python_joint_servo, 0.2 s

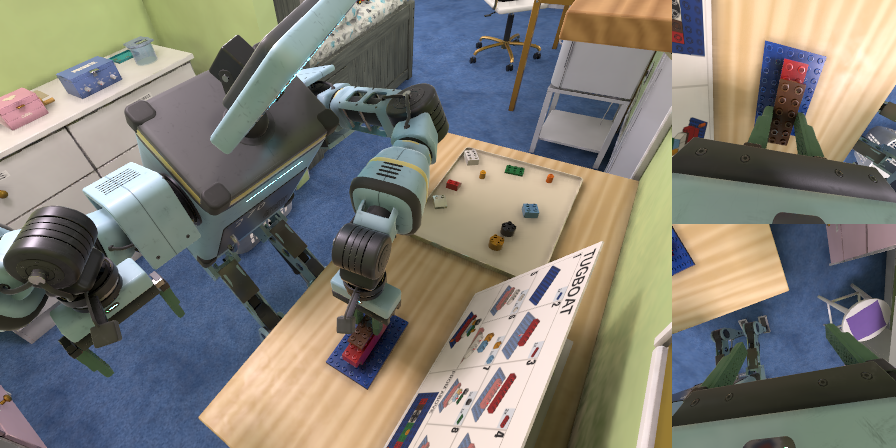R joints 48 102 25 131 125 -109 48, 301 -379 223, 0 0 -100, 0 -100 0, 110. L joints 142 -4 -104 77 -69 80 -7, 495 -90 76, 0 0 -100, -99 -10 0, 31. Torso joints 283. Base. Camera 743 -357 718, -52 47 -71, 75 66 -11
right.servo_j([0.830, 1.774, 0.430, 2.290, 2.181, -1.899, 0.845])
right.gripper.move(0.110)
left.servo_j([2.485, -0.065, -1.808, 1.349, -1.205, 1.399, -0.122])
left.gripper.move(0.031)
torso.move(0.283)
base.move(0.000, 0.000, 0.000)

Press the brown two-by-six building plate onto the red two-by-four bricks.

right.servo_j([0.831, 1.775, 0.432, 2.289, 2.183, -1.899, 0.845])
left.servo_j([2.479, -0.074, -1.813, 1.346, -1.209, 1.388, -0.119])
left.gripper.move(0.000)
